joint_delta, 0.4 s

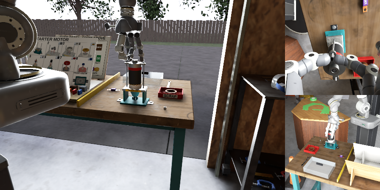R joints 24 14 24 116 -26 65 -24, 496 -25 193, -7 -2 -100, 98 18 -7, 5, tips 0 -17 157, 30 101 173, 0 12 159, -30 100 174. Torso joints 787. Base. Camera -167 -529 329, 79 50 -34, 54 -84 1

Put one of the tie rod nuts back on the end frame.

R500501500501500498501512t500493500i500506497m500507500r500506496 B500500500
